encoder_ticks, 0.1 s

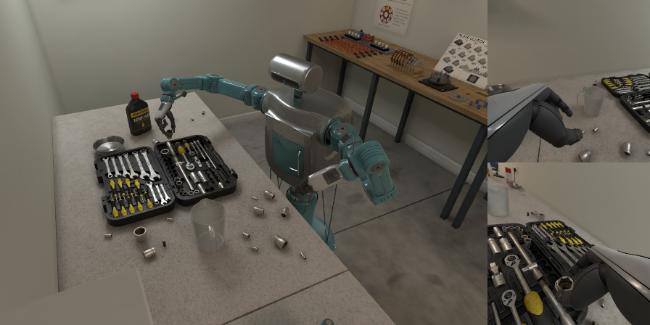R joints 97 82 -69 93 107 -67 8, 529 -413 982, -8 35 -93, 99 16 -2, 14, tips 15 26 124, 15 66 125, 7 45 63. L joints 86 62 -16 81 96 -101 27, 519 394 1143, -6 -61 -79, -100 9 0, 17, tips 15 -24 124, 15 -70 126, 7 -43 74. Torso joints 192. Base. Camera 1190 894 1807, -53 -62 -57, -76 65 1
3157,2980,1258,3106,3265,1280,2136,14,15,26,124,15,66,125,7,45,63,3029,2755,1866,2965,3146,895,2354,17,15,-24,124,15,-70,126,7,-43,74,192,0,0,2048

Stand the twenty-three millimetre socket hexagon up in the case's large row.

3153,2894,1249,3006,3356,1268,2066,0,16,40,120,18,51,121,7,45,63,3029,2755,1866,2965,3146,895,2354,16,15,-25,124,15,-69,126,7,-43,74,192,0,0,2048
